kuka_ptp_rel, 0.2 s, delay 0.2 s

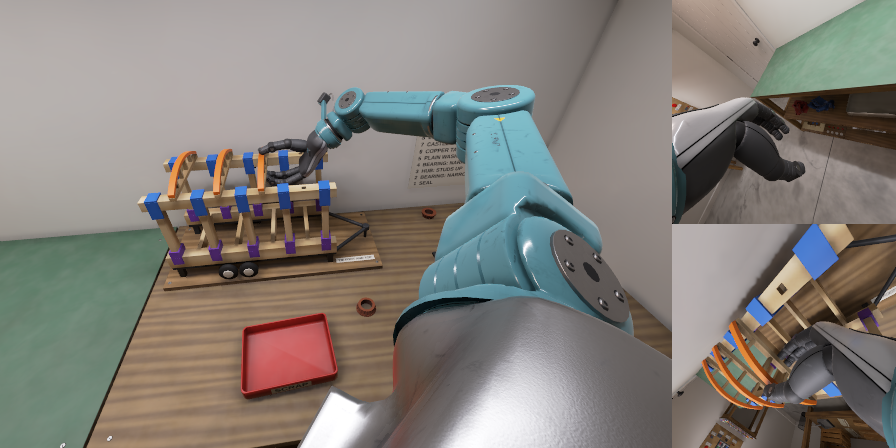R joints -55 96 48 71 148 -56 102, 521 -519 256, 75 66 -2, 0 -4 -100, 42, tips 16 16 125, 22 74 126, 4 73 126. L joints 92 81 -80 117 70 -67 40, 469 380 242, 0 0 -100, -100 0 0, 50, tips 15 -14 124, 22 -80 125, 4 -79 126. Torso joints 364. Base. Head -60 39. Camera 92 -74 571, 38 -67 -63, -87 -50 0

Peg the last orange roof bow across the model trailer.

R: PTP_REL {A1 1.28, A2 -2.20, A3 0.30, A4 -0.56, A5 -1.65, A6 -2.43, A7 -0.48}
R: GRIP(62.0)
R: SET_thumb({thumb_x 0.0, thumb_y 1.4, thumb_z 0.0})
L: PTP_REL {A1 -0.03, A2 -0.04, A3 -0.02, A4 -0.12, A5 0.02, A6 0.06, A7 -0.07}
L: GRIP(50.3)
